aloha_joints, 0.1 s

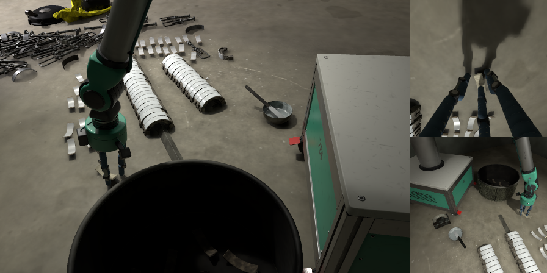R joints 3 120 3 29 0 19 -5, 813 -41 22, 17 -1 -99, -4 100 -2, 42. Torso joints 11. Camera 415 557 719, 14 -74 -66, -99 -15 -4
[0.052, 2.089, 0.044, 0.503, -0.004, 0.337, -0.089, 0.33, 0.011]

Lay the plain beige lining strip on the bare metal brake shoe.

[0.052, 2.080, 0.074, 0.480, -0.004, 0.330, -0.091, 0.33, 0.011]
